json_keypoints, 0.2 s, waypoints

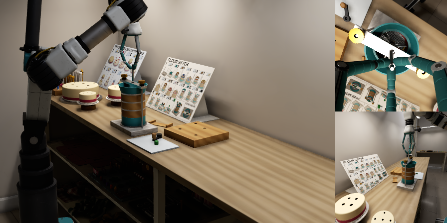R 459 158 296, 0 0 -100, -28 96 0, 4, tips 0 -7 199, 8 5 199, -7 5 199. Base. Camera 4 -1943 674, 27 93 -26, 96 -28 0
{"arm": {"points": [459.4, 158.0, 416.4, 462.2, 146.5, 296.3, 455.3, 169.8, 296.4], "thumb": [0.0, -7.4, 198.7], "index": [8.2, 5.1, 199.2], "middle": [-7.4, 4.5, 199.2]}, "base": [0.0, 0.0, 0.000]}

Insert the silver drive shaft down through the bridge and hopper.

{"arm": {"points": [457.3, 153.7, 406.3, 460.7, 141.3, 285.9, 451.9, 172.3, 286.8], "thumb": [0.0, 8.2, 192.5], "index": [-11.7, -6.9, 189.6], "middle": [12.3, -7.0, 189.6]}, "base": [-0.3, 0.2, -0.001]}
